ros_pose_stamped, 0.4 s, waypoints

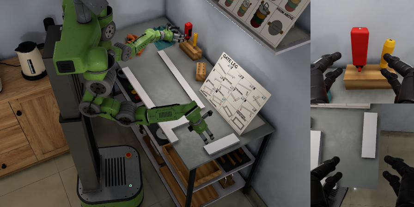R 553 -251 160, 34 16 -93, 43 -90 0, 89, tips 19 -53 147, 18 52 147, -18 53 147, -18 -53 146. L 590 624 169, 90 35 -25, 36 -93 0, 85, tips 18 50 147, 18 -51 146, -18 -51 146, -18 50 147. Base. Camera 205 -1225 1463, 7 68 -73, 99 -11 -1
right_pose: {position: {x: 0.5530, y: -0.2511, z: 0.1596}, orientation: {x: -0.958, y: -0.214, z: -0.187, w: 0.043}}
right_gripper: {position: 0.0895}
right_thumb: {thumb_x: 0.0189, thumb_y: -0.0531, thumb_z: 0.1466}
right_index: {index_x: 0.0184, index_y: 0.0524, index_z: 0.1467}
right_middle: {middle_x: -0.0184, middle_y: 0.0526, middle_z: 0.1467}
right_ring: {ring_x: -0.0184, ring_y: -0.0527, ring_z: 0.1464}
left_pose: {position: {x: 0.5899, y: 0.6239, z: 0.1687}, orientation: {x: -0.777, y: -0.145, z: -0.603, w: 0.112}}
left_gripper: {position: 0.0847}
left_thumb: {thumb_x: 0.0183, thumb_y: 0.0502, thumb_z: 0.1465}
left_index: {index_x: 0.0184, index_y: -0.0505, index_z: 0.1464}
left_middle: {middle_x: -0.0184, middle_y: -0.0506, middle_z: 0.1463}
left_ring: {ring_x: -0.0184, ring_y: 0.0499, ring_z: 0.1468}
base: {forward: 0.0000, left: 0.0000, turn_left: 0.000}

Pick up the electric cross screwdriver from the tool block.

right_pose: {position: {x: 0.5534, y: -0.2512, z: 0.1599}, orientation: {x: -0.958, y: -0.214, z: -0.187, w: 0.043}}
right_thumb: {thumb_x: 0.0189, thumb_y: -0.0532, thumb_z: 0.1466}
right_index: {index_x: 0.0184, index_y: 0.0527, index_z: 0.1467}
right_middle: {middle_x: -0.0184, middle_y: 0.0529, middle_z: 0.1467}
right_ring: {ring_x: -0.0184, ring_y: -0.0528, ring_z: 0.1464}
left_pose: {position: {x: 0.6294, y: 0.6498, z: 0.1568}, orientation: {x: -0.771, y: -0.159, z: -0.603, w: 0.125}}
left_gripper: {position: 0.0727}
left_thumb: {thumb_x: 0.0183, thumb_y: 0.0442, thumb_z: 0.1465}
left_index: {index_x: 0.0184, index_y: -0.0423, index_z: 0.1464}
left_middle: {middle_x: -0.0184, middle_y: -0.0418, middle_z: 0.1463}
left_ring: {ring_x: -0.0184, ring_y: 0.0418, ring_z: 0.1468}
base: {forward: 0.0001, left: 0.0001, turn_left: 0.000}
